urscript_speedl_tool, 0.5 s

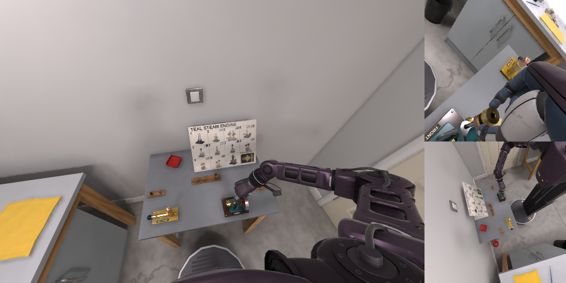R 128 635 231, 0 100 1, -95 0 -33, 11, tips 13 23 104, 13 57 105, 6 37 60, -9 33 52, -18 33 47. Base. Camera 829, 0 75 66, 100 0 0

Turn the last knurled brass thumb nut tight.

speedl(in_tool([-0.002, 0.000, -0.001, 0.00, 0.00, -1.54]), a=5)
rq_move(231)
set_thumb([0.000, 0.005, 0.000])
set_index([0.000, -0.011, -0.002])
set_middle([-0.001, 0.000, 0.002])
set_ring([0.000, 0.000, 0.006])
set_little([-0.002, 0.003, 0.005])
set_base([0.000, 0.000, 0.000])
